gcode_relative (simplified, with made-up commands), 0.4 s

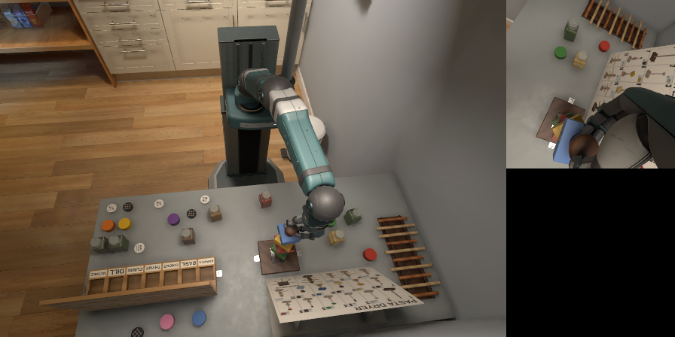R 659 54 350, -20 -57 -80, 26 75 -60, 29, tips 15 26 124, 21 68 125, 4 71 125. Base. Camera 896 -116 1115, -50 9 -86, 12 99 3

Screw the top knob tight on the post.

G91 G1 X3.4 Y-2.6 Z-0.1 A0.1 B0.2 C-45.0 S14.2
